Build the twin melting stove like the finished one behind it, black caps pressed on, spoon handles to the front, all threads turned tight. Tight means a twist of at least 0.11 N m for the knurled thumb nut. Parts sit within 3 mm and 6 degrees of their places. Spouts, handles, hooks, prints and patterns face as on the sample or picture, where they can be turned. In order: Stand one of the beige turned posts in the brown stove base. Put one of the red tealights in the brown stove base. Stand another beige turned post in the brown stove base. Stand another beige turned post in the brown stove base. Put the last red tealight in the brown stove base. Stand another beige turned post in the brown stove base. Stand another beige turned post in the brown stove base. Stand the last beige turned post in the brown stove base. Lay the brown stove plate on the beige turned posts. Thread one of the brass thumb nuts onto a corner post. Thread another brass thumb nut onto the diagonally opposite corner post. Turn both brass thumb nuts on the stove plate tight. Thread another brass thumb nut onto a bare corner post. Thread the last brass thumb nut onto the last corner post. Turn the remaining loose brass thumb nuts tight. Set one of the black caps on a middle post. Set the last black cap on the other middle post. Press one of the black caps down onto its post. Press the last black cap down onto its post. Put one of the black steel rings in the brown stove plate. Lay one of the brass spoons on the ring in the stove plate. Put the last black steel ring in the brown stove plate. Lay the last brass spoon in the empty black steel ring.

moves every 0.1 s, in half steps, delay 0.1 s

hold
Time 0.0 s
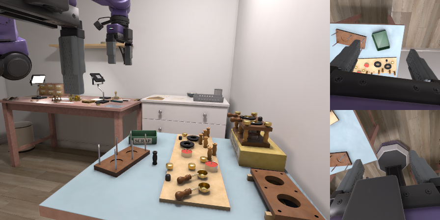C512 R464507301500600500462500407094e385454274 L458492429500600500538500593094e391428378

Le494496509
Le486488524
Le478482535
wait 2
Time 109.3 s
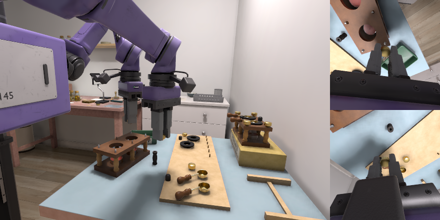C512 R499541362500600500563500577018e458472290 L473540396500600500446500584019e441436456

R470494497500448500500
R471496495500448500500e498514477
R469498495500448500500
R469500495500448500500
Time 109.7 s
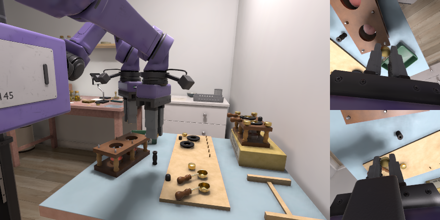C512 R495540362500600500542500591018e458473287 L473540396500600500446500584019e441436456

R471500495500450500500
R470500497500450500500
R470500497499450502500
R471500495499448502500e499518484
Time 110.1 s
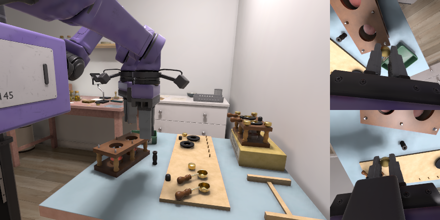C512 R490540361501600500512500599018e457475284 L473540396500600500446500584019e442436456

R471500495499448502500e499524482
R471500495500448500500e499520484
R471500495502448501500e497516483
R469498495500448500500e497514483
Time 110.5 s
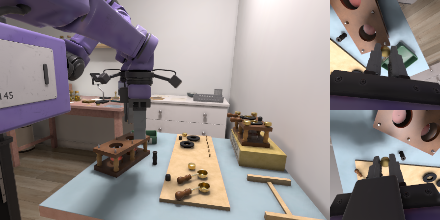C512 R485540360500600500483500599018e457478282 L473540396500600500446500584019e442436456

R469498496500450500500
R467500496500450500500
R467500496500450500500
R467500496500448500500
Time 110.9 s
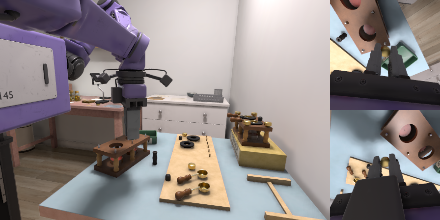C512 R480540359500600500456500590018e457481279 L473540396500600500446500584019e442436456

R464500497499448502500
R462500496499448502500e498522486
R463500494499450502500
R463500494500454500500
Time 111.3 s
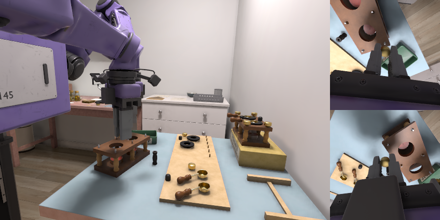C512 R475540359500600500435500576018e456482277 L473540396500600500446500584019e442436456

R473500496500466500500
hold
R494500499
R498500499
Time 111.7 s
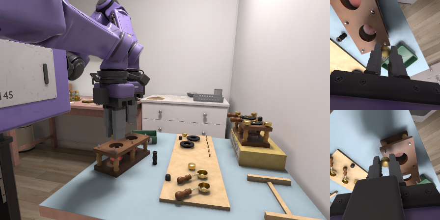C512 R470540358500600500420500561018e456485276 L473540396500600500446500584019e442436456

hold
hold
R500518500 L500518500
R500534500 L502534501
R500542500 L502542501e525510485
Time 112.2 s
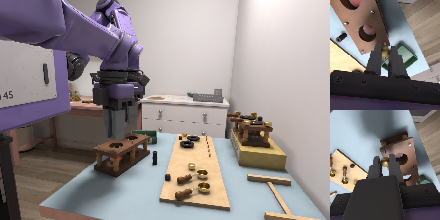C512 R470541358500600500420500560018e456485276 L473541396500600500446500584019e442436456

R501536498 L502534501e520510490
R500528500 L500526500e515508492
R498522499500506500500 L498520499500508500500e513508495
R498514499500542500500 L498514499500542500500e518520513
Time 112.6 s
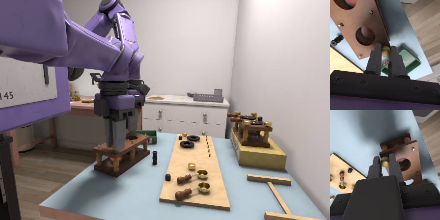C512 R470547358500600500420500560018e456489276 L473547396500600500446500584019e445438454

R500508500500584500500 L500508500500584500500e523536535
R502502501501620498500 L501502498498618499500e527548550
R502502501501636498500e496454505 L501502498498636499500
R502502501501640498500 L501502498498642499500
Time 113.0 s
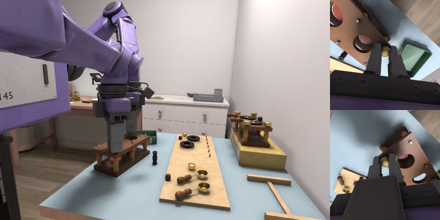C512 R470548358500600500453500588018e456486276 L473548396500600500486500599019e448442457

R502502501500642500500e494450508 L501502498498642499500e526560549
R502502501500642500500 L501502498499642502500
R502502501500642500500e493448515 L500502500499642502500e523558541
R500502500500642500500 L500502500499642502500
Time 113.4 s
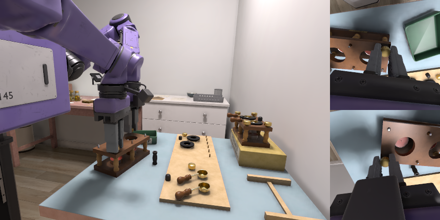C512 R470548358500600500527500596018e455478277 L473548396500600500559500580019e452450465

R500502500500642500500e490446517 L500502500498642499500e515556534
R500502500500642500500 L500502500498642499500
R500502500500642500500e487446523 L500502500500642500500e514552526
R500502500500642500500 L502502501500642500500
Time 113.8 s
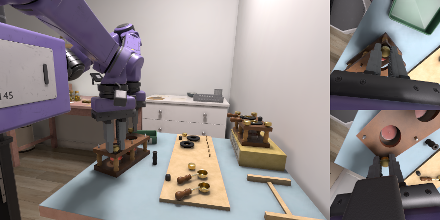C512 R470548358500600500587500549018e453469279 L473548396500600500599500516019e455459470

R501502498500642500500e483446527 L502502501500642500500
R501502498500642500500 L502502501500640500500
R501502498500642500500e480444533 L502502501500640500500e508542515
R501502498499642502500 L502502501500640500500
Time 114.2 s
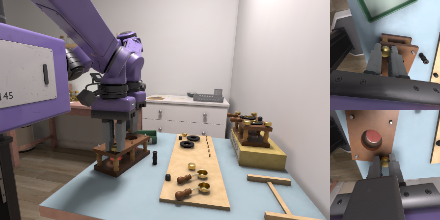C512 R470548358500600501597500474018e451460283 L473548396500600500582500442019e457466473

R501502498499642502500e477444540 L502502501500642500500
R501502498499642502500 L502502501500642500500
R501502498498642499500e471446548 L500500500500642500500e506538511
R501502498498640499500 L500500500500642500500
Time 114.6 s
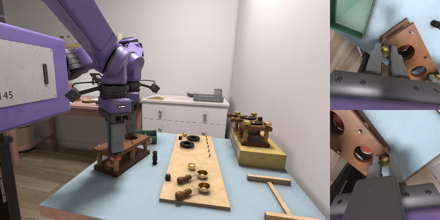C512 R470548358500600501551500414018e447451289 L473548396500600500518500402019e458471475

R501502498498640499500 L500500500500642500500
R500502500500640500500e461450561 L500500500500642500500e503534508
R500500500500642500500 L500500500500642500500
R500500500500642500500e459458565 L502500501500640500500
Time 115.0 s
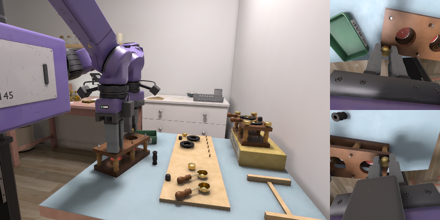C512 R470548358500600500477500403018e441442298 L473548396500600500444501417019e459477477

R500500500498634499500 L502500501500634500500
R500500500498598499500 L500500500500598500500
R500500500498556499500 L500500500
L500500500500522500500
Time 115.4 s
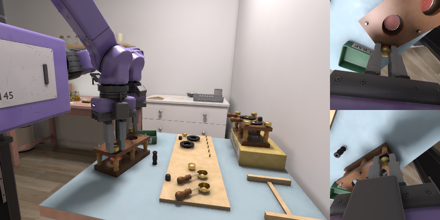C512 R470548358500600500421500438018e435436308 L473548396500600500405501469019e459481478

hold
hold
hold
R501500498500500500510 L500500500500500500510
R501500498500500500509 L500500500500500500509
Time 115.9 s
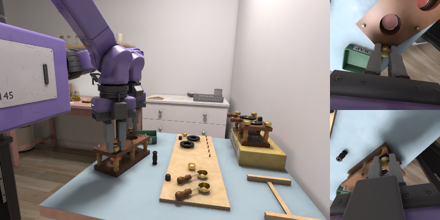C512 R470548358500600500418500443018e434435309 L473548396500600500403500475019e459481478

hold
hold
R499500502500474500500e512508484 L500500500500476500500e501502498
R499500502500430500500 L500500500500430500500
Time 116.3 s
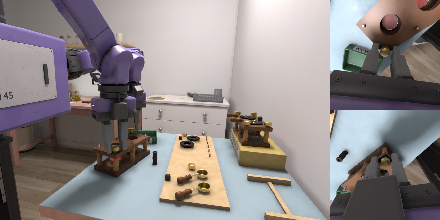C512 R470548358500600500418500443027e434435309 L473548396500600500403500475028e459481478

R500500500500386500500e539534441 L501500498500386500500
R501500498500360500500 L501500498500360500500
R501500498500352500500 L499500497500350500500e498468490
R500500500500348500500e544554434 L498500499500348500500
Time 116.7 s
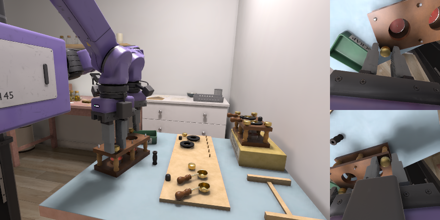C512 R470548358500600500445500417027e438439302 L473548396500600500419500441028e459479477

R500500500500348500500 L497500501500346500500
R500500500500348500500e539564439 L499500502500348500500e495466491
R500500500500348500500 L500498500500346500500
R500500500500348500500e534566450 L501498498500346500500e494466489
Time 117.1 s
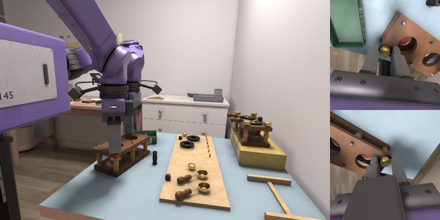C512 R470548358500600500534500406027e445448292 L473548396500600500499500400028e458473476

R500500500500346500500 L501498498500346500500
R500500500500348500500e527566460 L500500500499348502500
R500500500500348500500 L500500500499348502500
R500500500500348500500e521566468 L500500500500346500500e491458482
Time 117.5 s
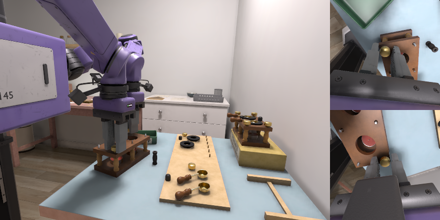C512 R470548358500600500588500453027e450458285 L473548396500600500566500425028e457468474

R500500500500346500500 L500500500502346501500
R500500500500346500500e516564474 L500500500502346501500
R500500500500346500500 L500498500502348501500
R500500500500348500500e514564480 L500498500500346500500e484450473
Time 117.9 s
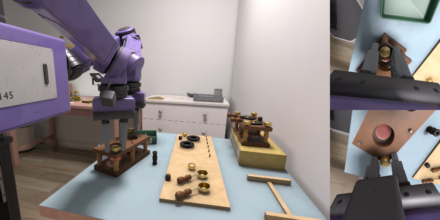C512 R470548358500600500594500534027e453468280 L473548396500600500600500499028e456460471

R500500500500348500500 L500498500500346500500
R500500500500348500500e509564485 L498500499500346500500e480448467
R500500500500346500500 L500500500500348500500
R500500500500346500500e507560490 L500500500500348500500e476442456
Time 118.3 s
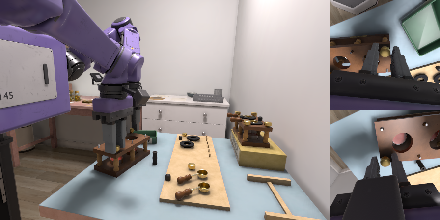C512 R470548358500600500528500596027e455477277 L473548396500600500560500580028e453452466

R500500500500372500500 L500498500500372500500
R500500500500416500500 L500498500500416500500
hold
R500500500
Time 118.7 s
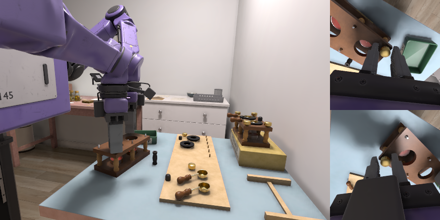C512 R470548358500600500457500590027e456485276 L473548396500600500491500600028e449444459

R500500500500498500481 L500500500500498500482
hold
hold
hold
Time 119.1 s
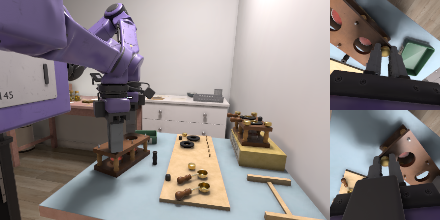C512 R470548358500600500452500588018e456486276 L473548396500600500485500599019e449443459

R498500499500526500500 L500500500500524500500
R498500499500570500500e497478501 L500500500500570500500e515532529
R498500499500612500500 L500500500500612500500
R500500500500640500500e495452506 L499500502500640500500e526562549
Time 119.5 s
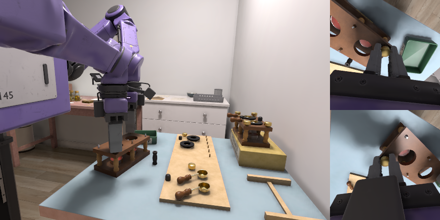C512 R470548358500600500469500595018e456484276 L473548396500600500504500600019e450444460

R500500500500648500500 L499500502500650500500
R500500500500652500500e491444514 L500500500500652500500e520562542
R500500500500652500500 L500500500500652500500
R500500500498654499500e489442519 L500500500500652500500
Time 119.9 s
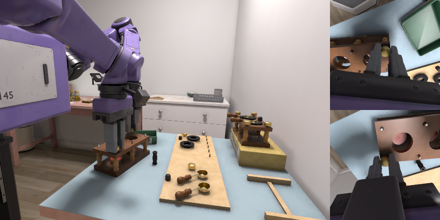C512 R470548358500600500537500593018e455476277 L473548396500600500568500574019e453453467

R500500500498654499500 L500500500500654500500
R500500500498654499500e485442524 L500500500500654500500e516552527
R500500500500654500500 L500500500499654502500
R500500500500654500500e480440528 L500500500499652502500
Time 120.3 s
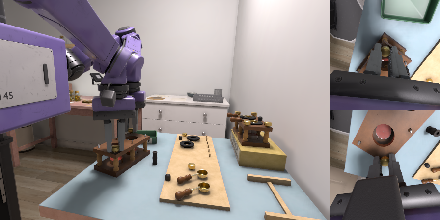C512 R470548358500600500594500534018e453467280 L473548396500600500600500499019e456461471

R500500500500654500500 L500500500499652502500
R500500500500652500500e476438537 L500502500498652499500e508544517
R501500498498652499500 L500502500498654499500
R501502498498652499500e473440545 L500502500498654499500e507542514
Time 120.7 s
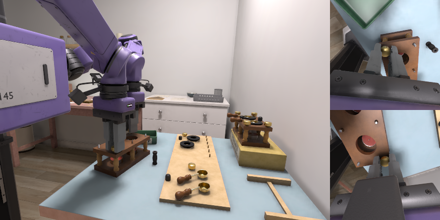C512 R470548358500600500583500444018e449457285 L473548396500600500559500419019e457469474

R501502498500654500500 L500502500500654500500
R501502498498654499500e467444553 L500502500500654500500e506540511
R501502498498654499500 L500502500500654500500
R501502498498652499500 L500502500500654500500
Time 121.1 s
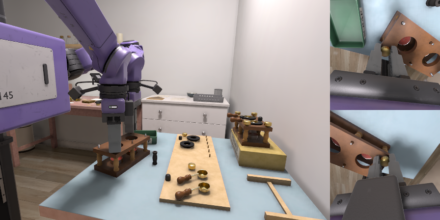C512 R470548358500600500514500401018e445447293 L473548396500600500479500402019e459474476

R501502498498652499500e455448567 L500502500500652500500e503536508
R501502498498652499500 L500502500500652500500
R501500498498628499500 L500502500500628500500
R501500498498584499500 L500502500500584500500
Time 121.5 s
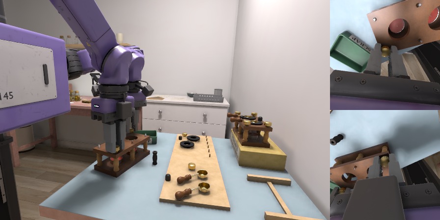C512 R470548358500600500444500417018e438439303 L473548396500600500419501441019e459480477

hold
hold
hold
hold
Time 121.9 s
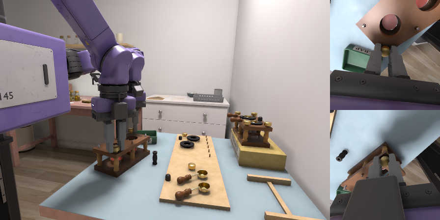C512 R470548358500600500418500443018e434436309 L473548396500600500403500475019e459482478

R501500498500500500510 L500502500500500500510
R501500498500498500509 L500502500500500500509
hold
hold
